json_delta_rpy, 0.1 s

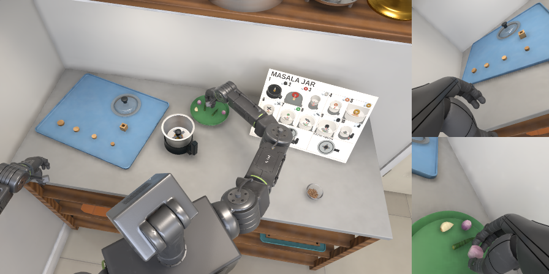R 618 -456 40, 0 0 -100, 100 -8 0, 15, tips 12 26 105, 20 54 105, 5 54 105, -8 33 51, -18 33 46. L 544 253 140, 0 0 -100, -94 33 1, 44, tips 13 -11 105, 20 -68 105, 5 -68 105, -8 -34 55, -18 -33 50. Base. Camera -97 34 1082, 46 -31 -83, -49 -87 5

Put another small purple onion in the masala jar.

{"right": {"position": {"x": -7.2, "y": 21.3, "z": 15.5}, "rotation": {"roll": -0.1, "pitch": -0.1, "yaw": 2.6}, "grip": 0.00}}
